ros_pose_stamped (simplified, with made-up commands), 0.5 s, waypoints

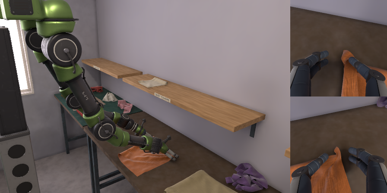R 682 -182 811, 73 -13 -67, -17 -98 0, 50, tips 0 -34 145, 12 33 147, -12 33 147. L 684 86 814, 73 13 -67, 17 -99 0, 50, tips 0 34 146, 12 -33 147, -12 -33 147. Base. Camera -125 -1083 1607, 52 79 -33, 83 -55 0
right_pose: {position: {x: 0.6822, y: -0.1824, z: 0.8107}, orientation: {x: 0.911, y: -0.080, z: 0.404, w: 0.036}}
right_gripper: {position: 0.0501}
right_thumb: {thumb_x: 0.0000, thumb_y: -0.0344, thumb_z: 0.1455}
right_index: {index_x: 0.0115, index_y: 0.0328, index_z: 0.1466}
right_middle: {middle_x: -0.0115, middle_y: 0.0328, middle_z: 0.1467}
left_pose: {position: {x: 0.6842, y: 0.0865, z: 0.8143}, orientation: {x: -0.911, y: -0.078, z: -0.404, w: 0.036}}
left_gripper: {position: 0.0502}
left_thumb: {thumb_x: 0.0000, thumb_y: 0.0342, thumb_z: 0.1457}
left_index: {index_x: 0.0115, index_y: -0.0331, index_z: 0.1467}
left_middle: {middle_x: -0.0115, middle_y: -0.0331, middle_z: 0.1468}
base: {forward: 0.0000, left: 0.0000, turn_left: 0.000}

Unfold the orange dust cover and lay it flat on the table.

right_pose: {position: {x: 0.6683, y: -0.1851, z: 0.8457}, orientation: {x: 0.910, y: -0.080, z: 0.404, w: 0.036}}
right_gripper: {position: 0.0505}
right_thumb: {thumb_x: 0.0000, thumb_y: -0.0348, thumb_z: 0.1454}
right_index: {index_x: 0.0115, index_y: 0.0333, index_z: 0.1464}
right_middle: {middle_x: -0.0115, middle_y: 0.0323, middle_z: 0.1465}
left_pose: {position: {x: 0.6579, y: 0.0740, z: 0.8443}, orientation: {x: -0.924, y: -0.071, z: -0.373, w: 0.030}}
left_gripper: {position: 0.0505}
left_thumb: {thumb_x: 0.0000, thumb_y: 0.0349, thumb_z: 0.1451}
left_index: {index_x: 0.0115, index_y: -0.0333, index_z: 0.1464}
left_middle: {middle_x: -0.0115, middle_y: -0.0336, middle_z: 0.1467}
base: {forward: 0.0008, left: -0.0006, turn_left: 0.000}
